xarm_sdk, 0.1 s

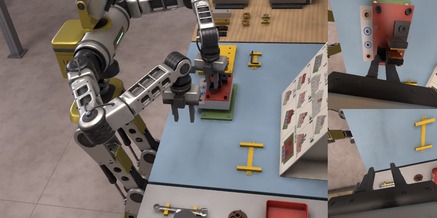R 395 -281 1079, 0 0 -100, 100 1 0, 40. L 442 -2 999, 0 0 -100, 99 -16 0, 18. Base. Camera 670 -1291 2017, -24 72 -65, 97 22 -12
right.set_servo_cartesian([394.7, -280.5, 1078.7, 180.0, -0.1, 90.3])
right.set_gripper_position(311)
left.set_servo_cartesian([442.1, -2.0, 998.7, 179.9, -0.3, 80.5])
left.set_gripper_position(135)
base.move(0.0, 0.0, 0.0)

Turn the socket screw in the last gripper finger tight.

right.set_servo_cartesian([394.7, -280.2, 1078.7, 180.0, -0.1, 90.3])
left.set_servo_cartesian([444.9, -2.2, 998.8, 179.9, -0.3, 106.8])
